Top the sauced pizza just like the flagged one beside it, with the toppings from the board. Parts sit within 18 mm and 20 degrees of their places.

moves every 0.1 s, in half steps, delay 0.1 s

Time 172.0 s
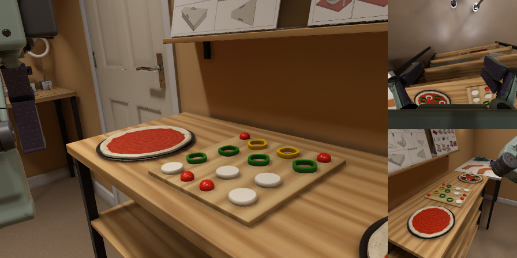C517 R466525305500600500454500589120e427492382

hold
B504500499
B514501497
B529501493
B543501490
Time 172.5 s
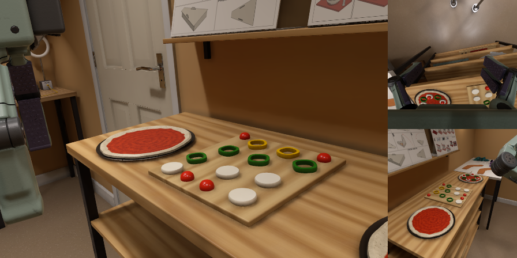C517 R468525306500600500454500589120e429492383

B555501487
B561502485
B564502484
B563502485
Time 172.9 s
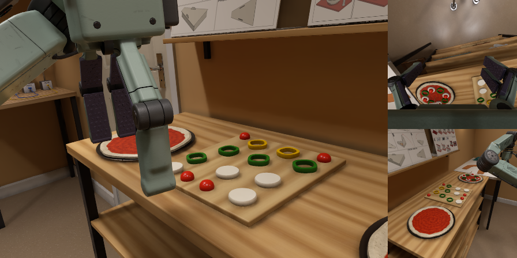C517 R492525313500600500458500591120e457491391

B558502486
B550502488
B539501490
B525501494
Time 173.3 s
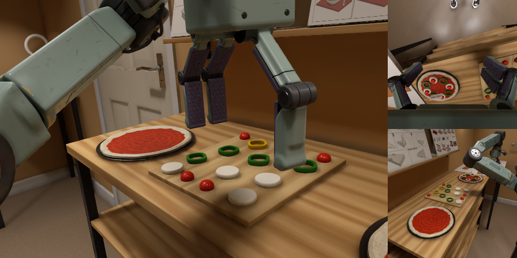C517 R512525318500600500461500592120e480492397

hold
hold
hold
hold
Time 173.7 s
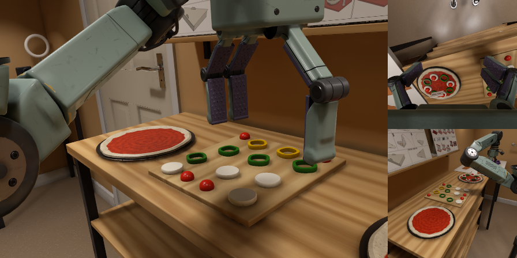C517 R514525318500600500462500592120e482492398

hold
hold
hold
hold
R495508518500496500460
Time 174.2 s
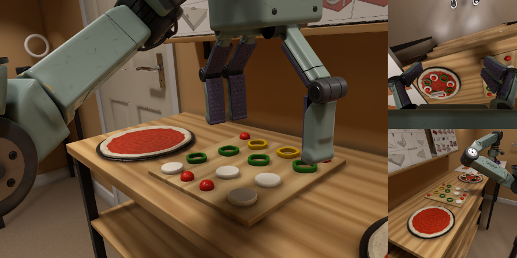C517 R514525318500600500462500592120e482492398

R487516539500490500460
R478526567500482500460
R472534588500478500460e418538560
R468540597500476500460e385520557
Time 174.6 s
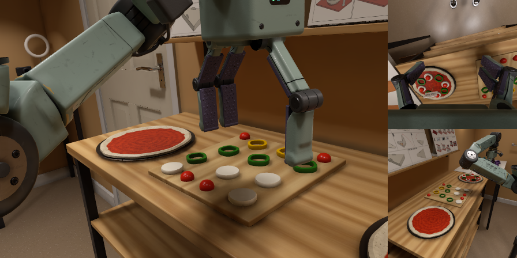C517 R512528326500600500456500590109e476495404

R467540599500476500461e377522551
R467540599501474502500e371514538
R468540597501476502500e374516527
R468540597502476501500e369506516
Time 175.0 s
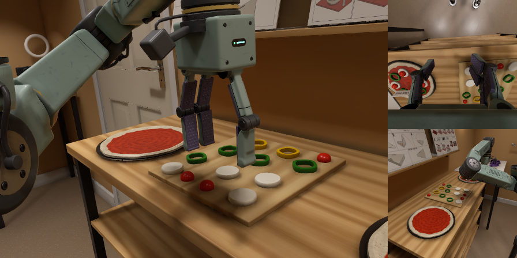C517 R505536346500600499441501581073e452501414

R467540599502474499500e372508504
R467538599502474499500e385520500
R468538595500476500500e395518491
R468538597500476500500e401508481
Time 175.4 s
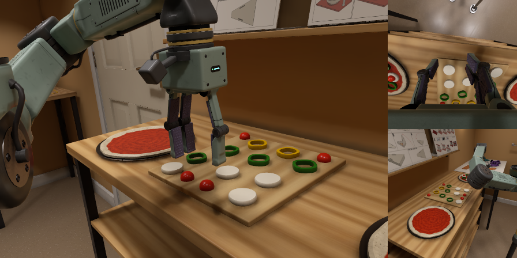C517 R499544366500600500427500569062e426504416

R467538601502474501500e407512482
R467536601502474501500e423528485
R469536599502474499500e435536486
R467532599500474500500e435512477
